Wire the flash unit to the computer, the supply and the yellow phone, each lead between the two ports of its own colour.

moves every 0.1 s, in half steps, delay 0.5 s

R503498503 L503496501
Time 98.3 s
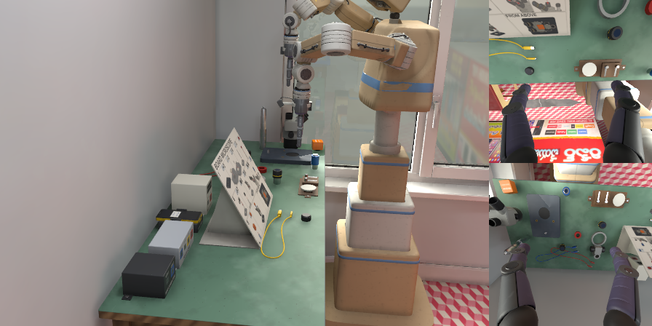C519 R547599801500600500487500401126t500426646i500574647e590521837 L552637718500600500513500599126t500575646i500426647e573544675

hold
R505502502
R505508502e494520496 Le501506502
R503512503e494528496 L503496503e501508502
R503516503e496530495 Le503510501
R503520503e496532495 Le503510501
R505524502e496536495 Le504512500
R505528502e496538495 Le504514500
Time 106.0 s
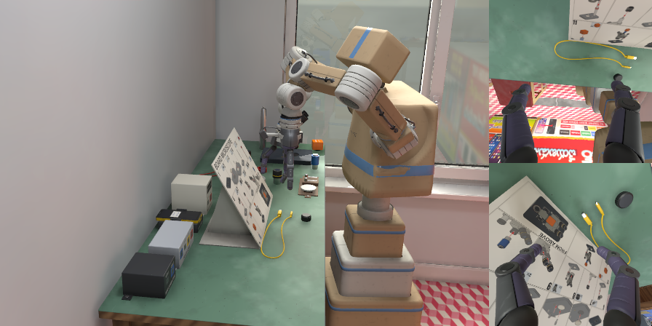C519 R528663689477595481565500424086t500446646i500549647e549573751 L534636619500600500499500600126t500575646i500426647e573564582

R508536494493482503500t500509500i500488500
R505526498496492502500t500512500i500489500
R503516501t500512500i500494500
R503508501498500501500t500512500i500496500
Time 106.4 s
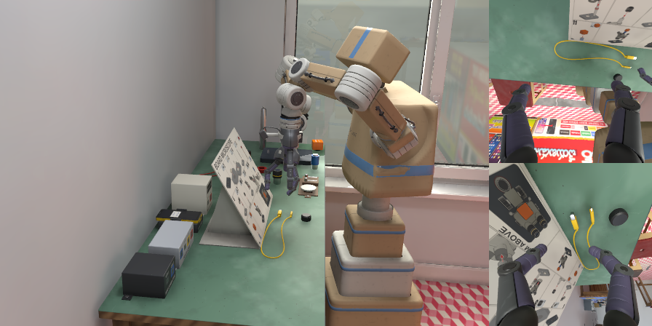C519 R532673683478590463586500450067t500453646i500538647e544582757 L534637619500600500499500600126t500575646i500426647e573564582

Rt500505499i500494498
Rt500512496i500480492
R502496504t500505500i500501500
Rt500508498i500491497
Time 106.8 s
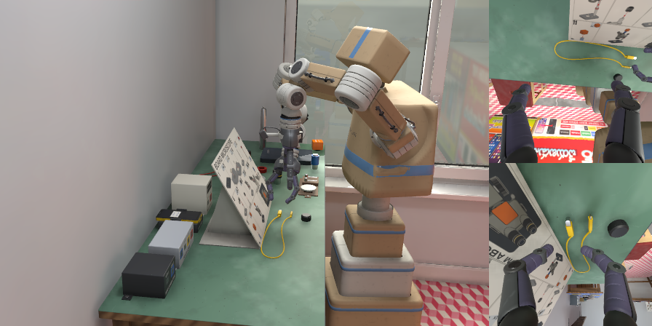C519 R534681681482587455593500462040t500466646i500523647e542590759 L534637619500600500499500600126t500575646i500426647e573564582

Rt500499502i500510504
Ri500507502
hold
hold
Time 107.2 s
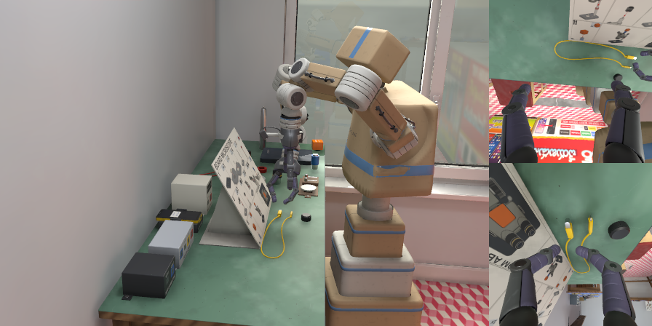C519 R534682681481587455593500462023t500476645i500516645e542591759 L534636619500600500499500600126t500575646i500426647e573564582

hold
hold
R503496503
hold
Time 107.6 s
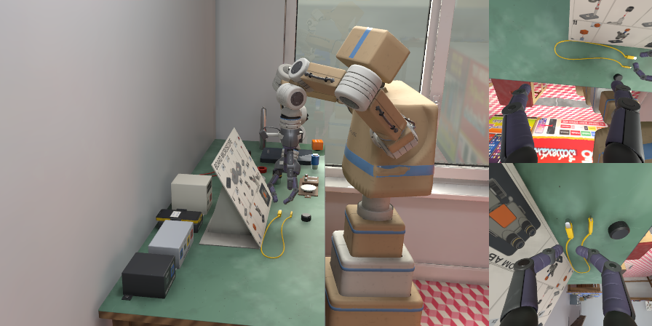C519 R534682681481587455593500462021t500480646i500518646e542591759 L534637619500600500499500600126t500575646i500426647e573564582

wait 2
R501504502
R502512504
R500524504
R500532504
R501534502500500500500
R502532504
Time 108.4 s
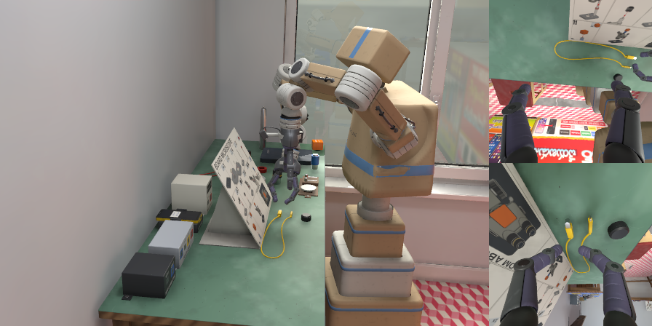C519 R534681681481587455593500462024t500479646i500520646e542591759 L534637619500600500499500600126t500575646i500426647e573564582

R502522504
R503514501
hold
hold
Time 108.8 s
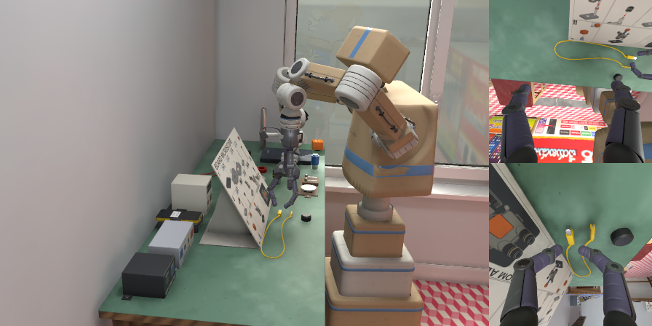C519 R534686681481587455593500462024t500479646i500520646e541595759 L534637619500600500499500600126t500575646i500426647e573564582

hold
Rt500505500i500496500
hold
Ri500496500
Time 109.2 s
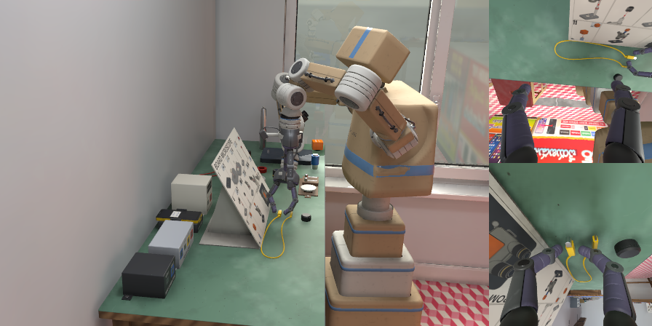C519 R534692681482587455593500462024t500479646i500520646e540599758 L534636619500600500499500600126t500575646i500426647e573564582

Rt500505500i500496500
Rt500505500i500496500
Ri500496500
Rt500505500i500496500
Rt500506497i500491496
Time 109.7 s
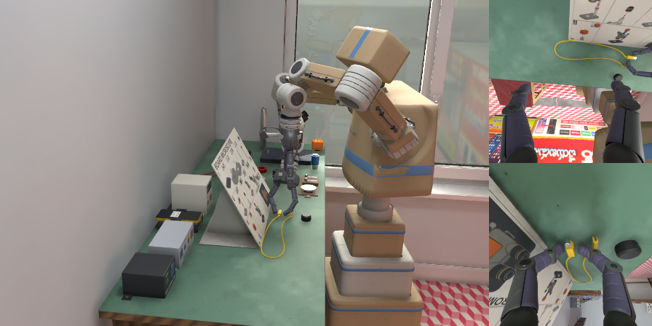C519 R534692681482587455593500462019t500483646i500518646e540599758 L534636619500600500499500600126t500575646i500426647e573564582

Rt500519489i500471484
Rt500530480i500456468
Rt500533478i500454464
Rt500531479
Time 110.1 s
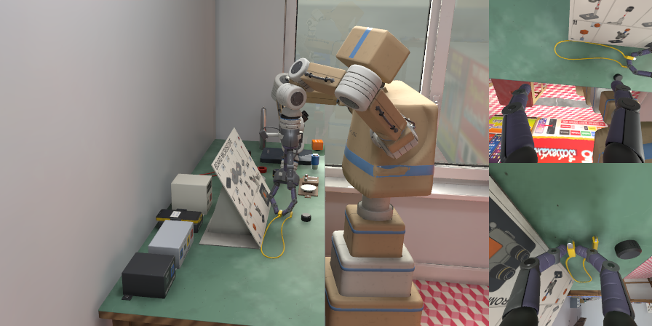C519 R534692681482587455593500462010t500487646i500515647e540599758 L534637619500600500499500600126t500575646i500426647e573564582

hold
hold
R502492504i500454464 L504498505498496501500t500499500i500501500
R502486504 L505498507496490502500t500498500i500502500e499492512
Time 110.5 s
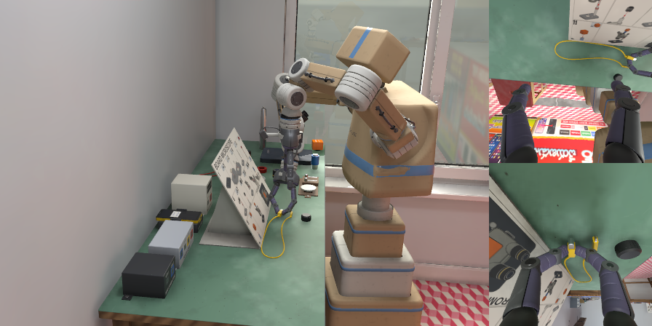C519 R534692681482587455593500462005t500491644i500513646e540599758 L534637619500600500499500600126t500575646i500426647e573564582

R501478502500498500500 L506498513494480501500t500493503i500511504e499482522
R503470501 L508498518491472500500t500496500i500504500e497476532
R502464499502492504500 L509500526489462500500t500493502i500511503e495470544
R502464499503486507500 L511500530487454499500t500483503i500527504e494466557
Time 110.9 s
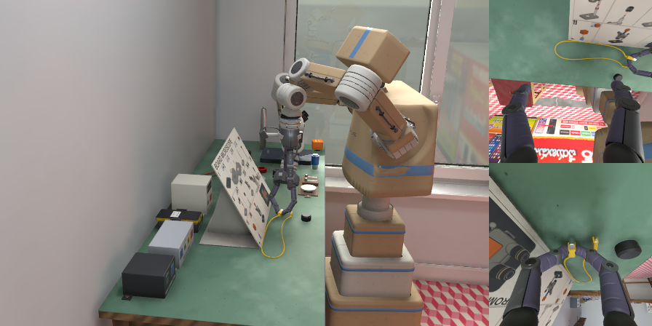C519 R534692681482587455593500462005t500491644i500513645e540599758 L534637619500600500499500600126t500575646i500426647e573564582

R500466496503478512500 L513500534484444498500t500498499i500500498e491464569
R501468493505470515500 L513502536483438496500t500496498i500501497e479476572
R504474489504458520500 L513502534482436495500t500501499i500498499e476486574
R504478489502452525500 L513504529483438492500t500484501i500523500e474496570
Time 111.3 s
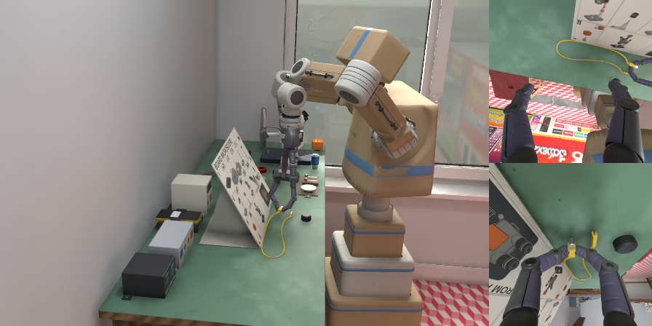C519 R534688681482587455593500463005t500491644i500513645e540596759 L535637621500600496486504599120t500569648i500433649e573560586

R505480487499446529500 L511504526484438489500t500498499i500500499e473504562
R507478486498444529500 L510502522486438489500t500498498i500501497e475506557
R508474483493440529500 L510504518487436486500t500503497i500495497e473512549
R509468481491442528500 L511504515489438485500t500493499i500505498e473516538
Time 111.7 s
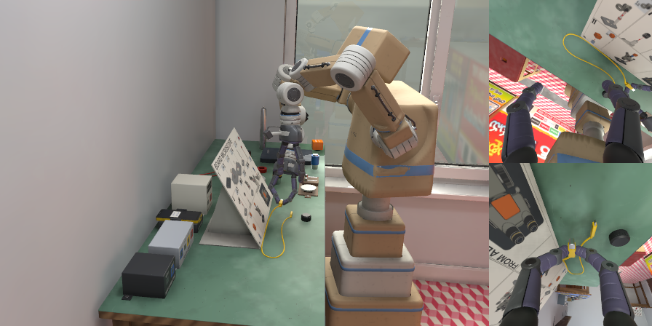C519 R534682680482587454597508478005t500491644i500513645e542590759 L537637627505599485450515585103t500562648i500442649e571553600

R511460475487442530500 L512506512493438484500t500496500i500504500e475518528
R514452468484440529500e502490514 L511504510493438484500t500494500i500505500e478520519
R515442459483440525500 L509504511495438483500i500505500e474526505
R514438452481444521500 L507502510498438481500t500490500e475526493
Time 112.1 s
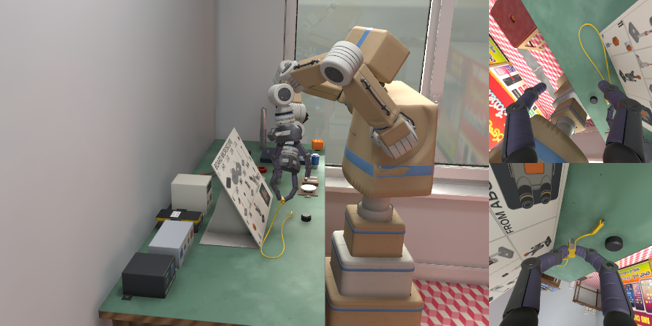C519 R535678677484584448595528516005t500491644i500513645e543587759 L539639632521596480419528552090t500556647i500449648e566553613

R514438448479448518500 L502500505500438480500t500491500i500505500e480524485
R515440450480456515500 L498496501503440481500t500491500i500510500
R515446454483464512500 L493490499504440483500t500494500i500505500
R513454459486470508500 L488486499505440482500t500491500i500510500e492522458
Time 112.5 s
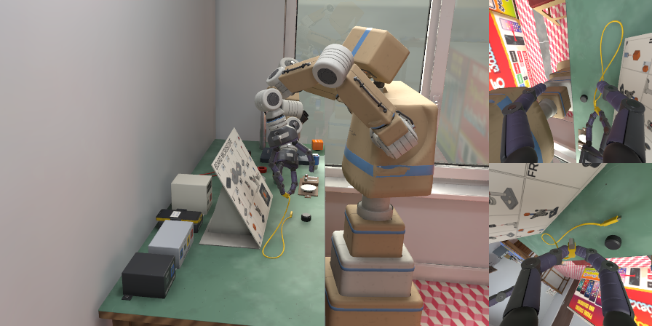C519 R537670671492576436572548549005t500491644i500513645e543585763 L541640635540591487409541509082t500551646i500452647e562556618

R508466473491480504500 L483482496508440483500t500493499i500510499e498520451
R505476482493488503500 L481480497511442484500t500483496i500526494e503526437
R504488494496494502500 L486488502510450489500t500495500i500505500e504536429
Rt500530480i500454463 L493496510509456492500t500497501i500503501e507546421
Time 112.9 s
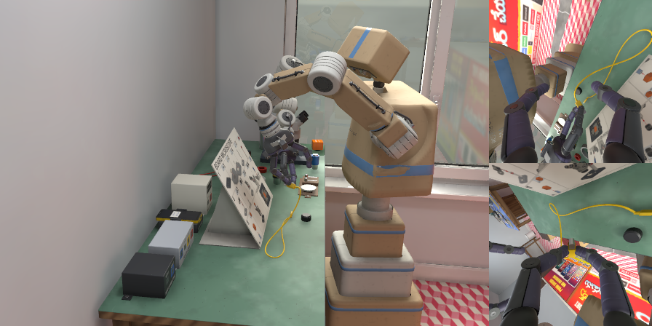C519 R540657661508567426543564563005t500491644i500513645e544583762 L541640637553584508421553470066t500541646i500458647e558561614

L499504513508466492500t500501502i500500502e509550426
L505510515507474495500t500493499i500511498
L508514518504484498500t500497499i500504499
R503498501 L513514519502490499500t500500501i500497501
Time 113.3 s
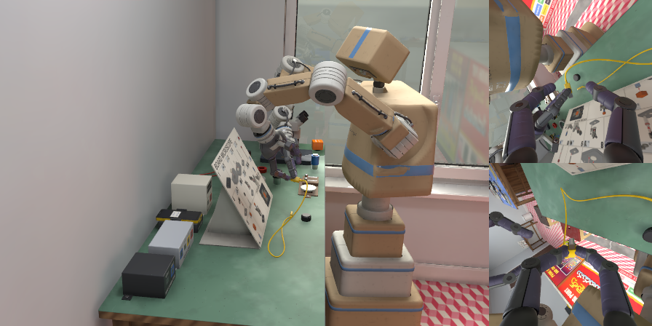C519 R542650654518562424530570564005t500491644i500513645e544583759 L537637637553576537447564444042t500531645i500472646e558566602

L512512517t500503501i500493502
L510508513
hold
hold
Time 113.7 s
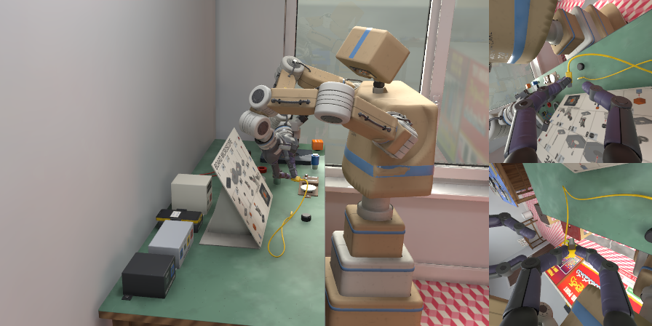C519 R542650654518562424529571564005t500491644i500513645e544583758 L536638639546571554467570436030t500526646i500478646e560576585

hold
hold
hold
L506496504
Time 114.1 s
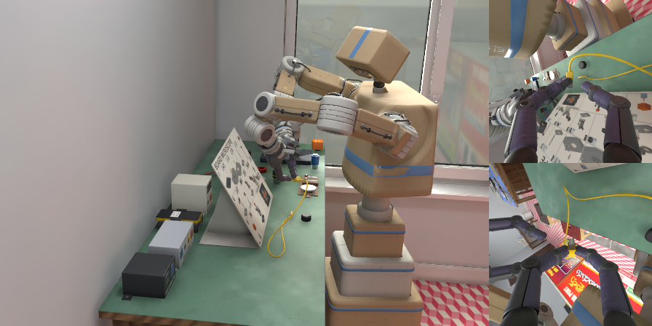C519 R542650653518562424529571564005t500491644i500513645e544583758 L538641642544570556470570435033t500526646i500476647e561581581

hold
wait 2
L507500506498498501500
L509506511497498503500t500499500
L514512516495496504500
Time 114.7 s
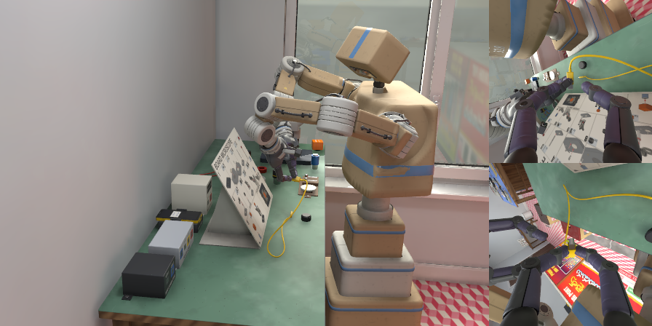C519 R542650653518562424529571564005t500491644i500513645e544583758 L538641642544570556470570436033t500526646i500476647e561582580

L515518520495496504500i500501500
L519524522495496504500t500499500
L519526524495496504500
Rt500529481i500453462 L519524522t500496499i500507498
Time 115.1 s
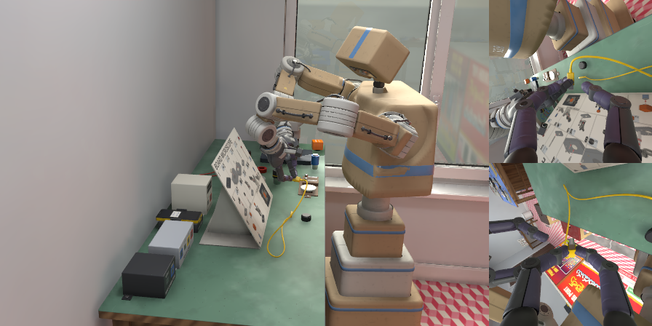C519 R542650653518562424529571564005t500491644i500513645e544583758 L539641643543571556470570435033t500526646i500476647e561582580

L515518520t500500501i500501500
L510512513t500496499i500506498
L507506510t500500501i500498501
hold
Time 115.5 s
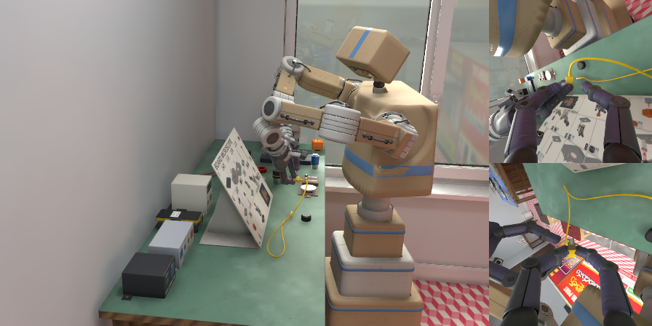C519 R542650653518562424529571564005t500491644i500513645e544583758 L541646647540574555470567432031t500525646i500476647e562586577

hold
L503498501t500501500
Lt500494500i500505500
hold
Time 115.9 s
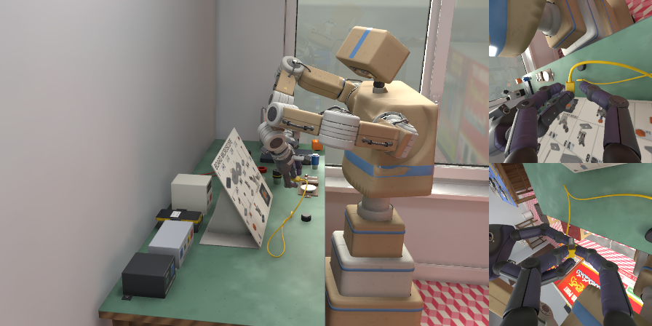C519 R542650653518562424529571564005t500491644i500512645e544583758 L544650650539575554470566431025t500522646i500480646e562589576

Li500505500
Lt500494500i500505500
Lt500494500i500505500
Lt500494500i500505500
Lt500498499i500502499
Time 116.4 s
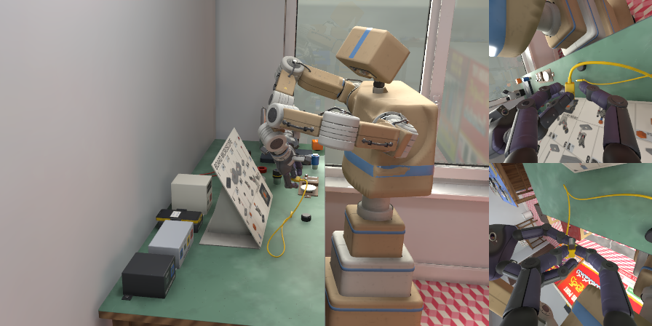C519 R542650653518562424529571564005t500491644i500512645e544583758 L544650650539574555470566431024t500520646i500480647e562589576

Lt500485493i500521490
Lt500473483i500539475
Lt500465476i500548463
hold
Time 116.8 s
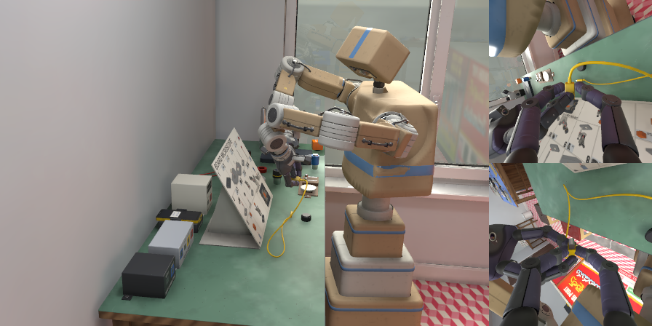C519 R542650653518562424529571564005t500491644i500512645e544583758 L544650650539574555470566431012t500514647i500485647e562589576

hold
Lt500467478
hold
L501494502
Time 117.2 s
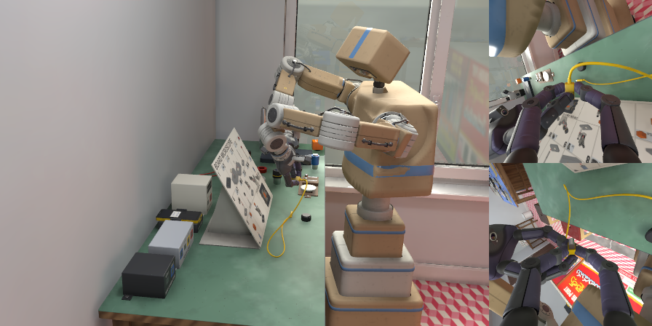C519 R542650653518562424529571564005t500491644i500512645e544583758 L544650650539574554470566431008t500511645i500486646e562589576

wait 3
Rt500516492i500472485
Rt500499500i500499500
Rt500498500i500502500
Rt500497500i500504500
Rt500494500i500506500
Rt500492501i500506501
Rt500491501i500504501
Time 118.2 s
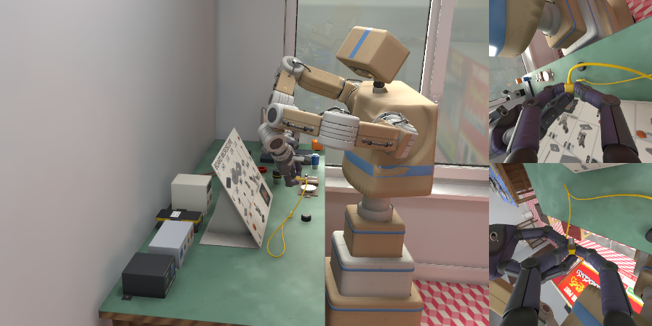C519 R542649653518562424529571564005t500490644i500512646e544583758 L544650650539574555470566431007t500511645i500486646e562589576

Rt500496501 L503498503498500501500
R502496504
R498496505
R494496507 L503498501
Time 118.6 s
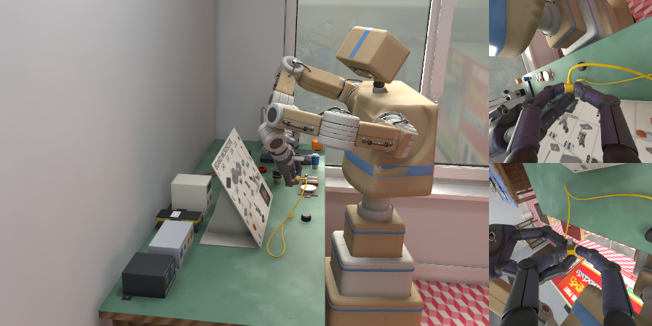C519 R542650653518562424529571564015t500485645i500517646e544583758 L544650650538574555470566431007t500511645i500486646e562589576

R491494508
R488490516
R484484524
R484476533
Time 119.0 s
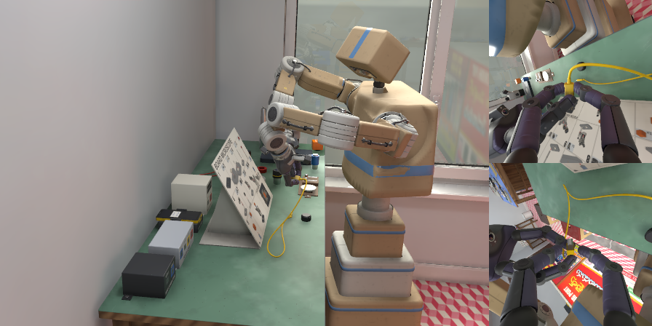C519 R542650654518562424529571564024t500479646i500519647e544583758 L544650650538575554470565431007t500511645i500486646e562589576

R483470540
R484466544 L500500496498498501500
R486466543 L495504485495494502500
R489468540 L488508468489490505500
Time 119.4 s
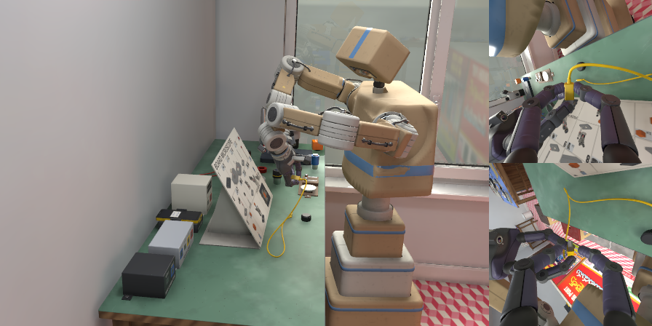C519 R539649655518562424529571564024t500479646i500519647e544583760 L544650650538575554470565431007t500511645i500486646e562589576

R495472533 L481512452485484506500
R496476526 L471520434477478508500
R499484518 L465526419472474506500
R499490512 L459532407467470506500
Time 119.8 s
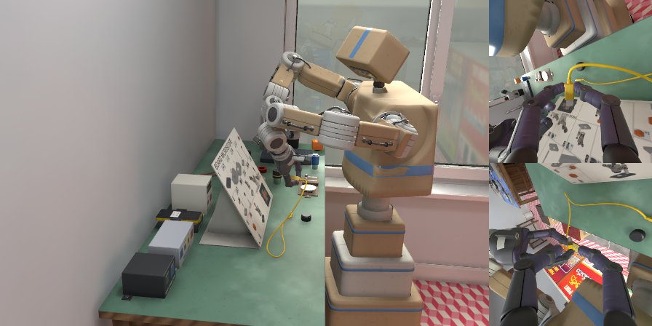C519 R535643664518562424529571564024t500479646i500519647e545580767 L543651649537575554470565430007t500511645i500486646e562589576

L455534397463466505500e506478504
L453536394460464504500e497474514
R503498503 L450536391460464502500e485482522
L452536395461464500500
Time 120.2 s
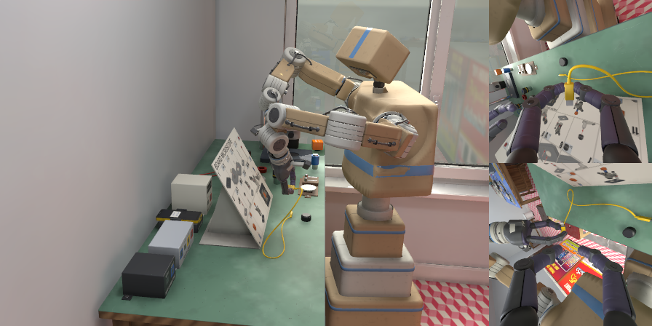C519 R533638670518562424529571564024t500479646i500519647e547577774 L539654639529582550476556421007t500511645i500486646e565588573

L455532402462468497500
L462526418468474497500
L467522434474478496500
L477516453481482497500
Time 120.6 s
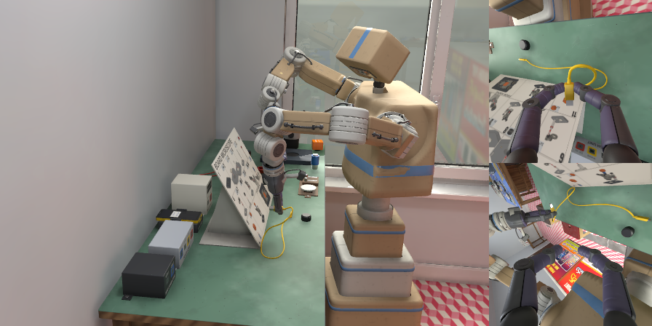C519 R533637671518562424529571564024t500479646i500519647e547577775 L529662618517593534495535406007t500511645i500486646e567585572

L486510469487488499500
L493502484491494500500
hold
hold
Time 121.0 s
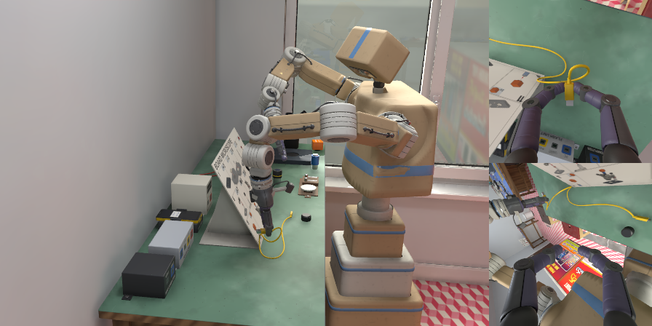C519 R533637671518562424529571564024t500479646i500519647e547577775 L518670595514598512520509402007t500511645i500486646e561585578

L503498503
hold
Lt500468479i500548463
hold
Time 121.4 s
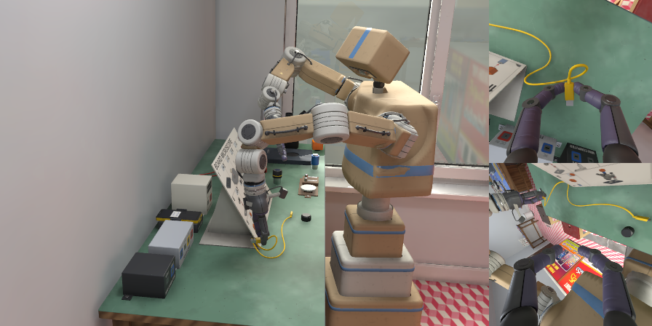C519 R533637671518562424529571564024t500479646i500519647e547577775 L515672588515599505528501404007t500511645i500486646e557587582

B500501498
B500506489
B501514474
B502523458
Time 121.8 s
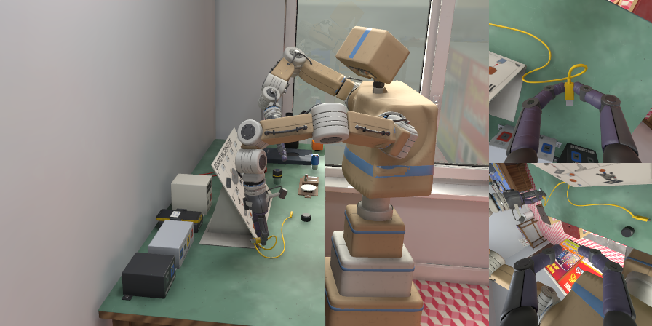C519 R533637671518562424529571564024t500479646i500519647e547577775 L515672588515599504528500404007t500511645i500486646e557587583

B504530444
B504535435
B505538430
B505538430
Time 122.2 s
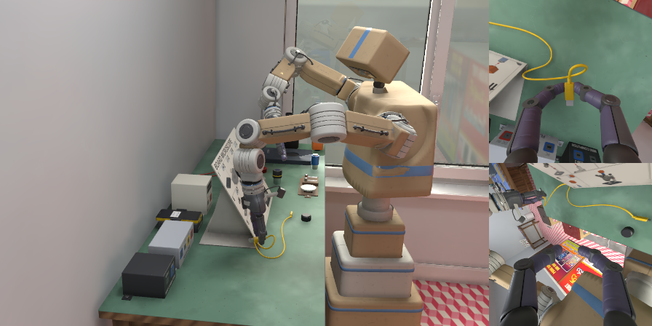C519 R533637671517562423530571564024t500479646i500519647e548577775 L514672589515599504526500404007t500511645i500486646e556587582

B504536432
B503531441
B503526452
B502518467
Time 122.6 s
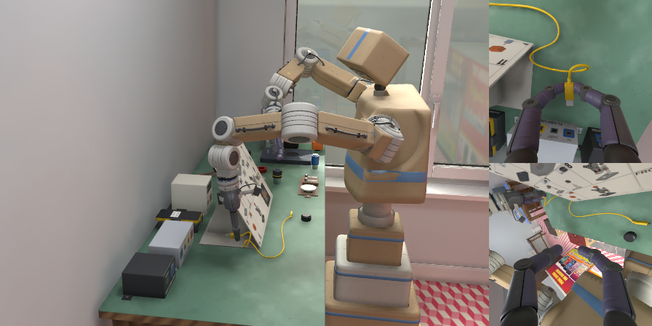C519 R528637673504562422541571558024t500479646i500519647e560577773 L495673596515599502509500400007t500511645i500486646e538587582

B501508485
hold
hold
hold
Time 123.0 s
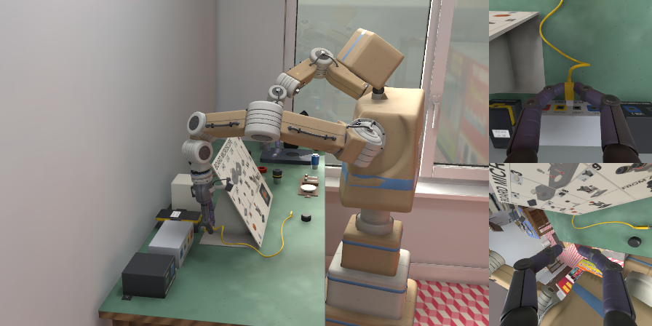C519 R524637676489562422551571549024t500479646i500519647e574577769 L476672606515599499490500400007t500511645i500486646e516587585

hold
hold
hold
hold
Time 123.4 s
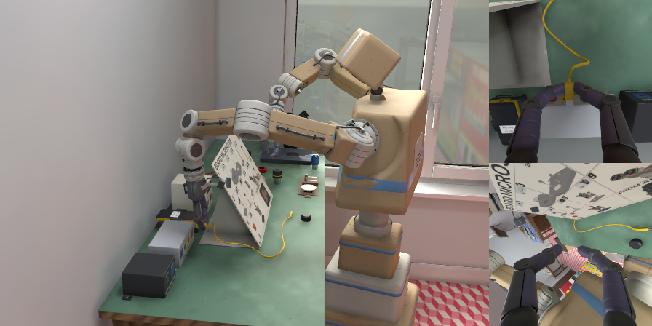C519 R522637677486562423553571547024t500479646i500519647e578577767 L472672609515599498486500401007t500511645i500486646e508587587

L503498503
L502502505
L503510507
L505514507
L507522506
L509528505
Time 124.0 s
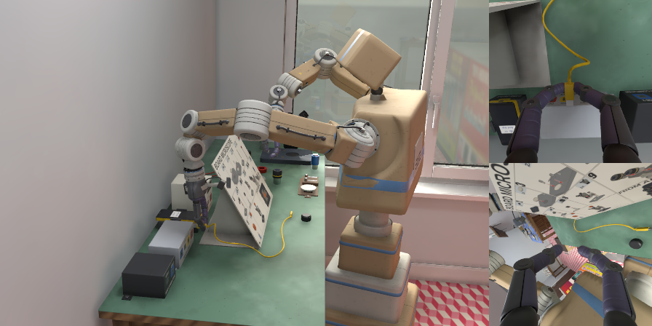C519 R522637677486562423553571547024t500479646i500519647e578577767 L473673609515599498486500401007t500511645i500486646e509587587

L509530505503498501500
L511530504
L510526502
L510520502
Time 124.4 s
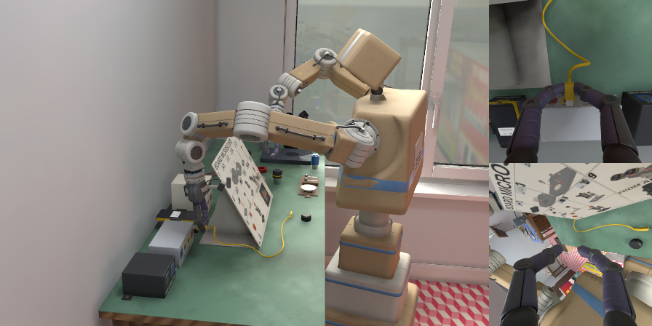C519 R522637677486562423553571547024t500479646i500519647e578577767 L473675610515599498486500401007t500511645i500486646e508588588

L509514500
L508508499
hold
L503498501
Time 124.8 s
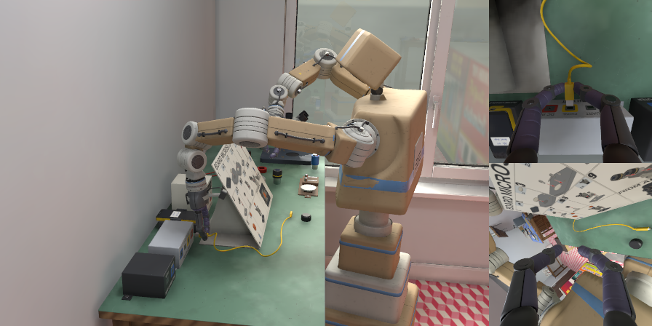C519 R522637677486562423553571547024t500479646i500519647e578577767 L474682611515599499487501401007t500511645i500486646e507592586

hold
hold
hold
Li500548462
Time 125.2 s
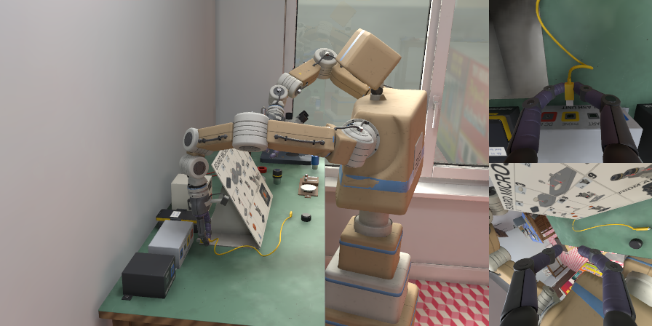C519 R522637677486562423553571547024t500479646i500519647e578577767 L475686611515599499487501401007t500511645i500486646e507594585

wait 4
L503498501
L501498502
L496498502499502503500
L494496501
L494496501499500503500
L493498503500500504500
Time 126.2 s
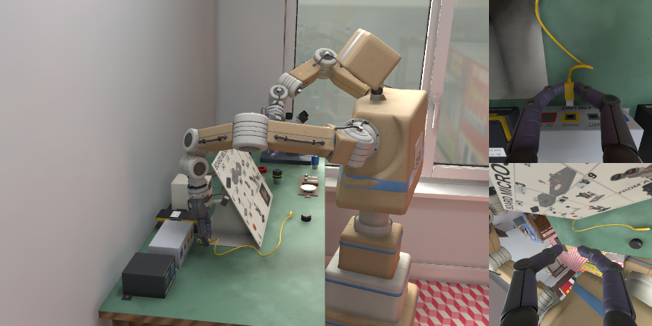C519 R522637677486562423553571547024t500479646i500519647e578577767 L475686611515599499487501401007t500511645i500486646e507594585

L493498503500500504500
L493496503
L492496501499500503500
L492498501
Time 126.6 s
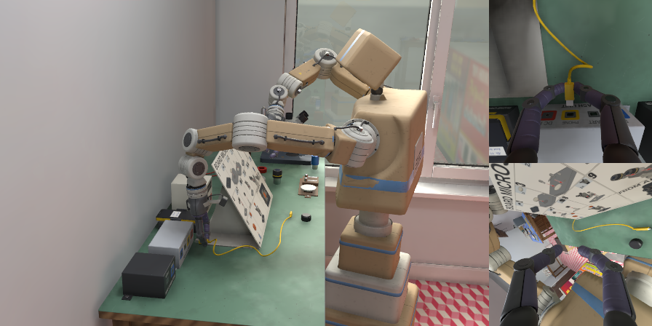C519 R522637677486562423553571547024t500479646i500519647e578577767 L473686611514599499486501401007t500511645i500486646e507595586

L492498501
L493496503501500502500
L495496502
L495496502
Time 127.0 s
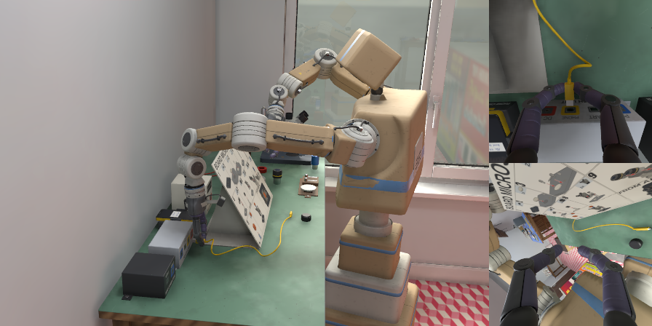C519 R522637677486562423553571547024t500479646i500519647e578577767 L471686612512599499486500401007t500511645i500486646e506595587

L495496502
L493496503
L492496501
L490496502
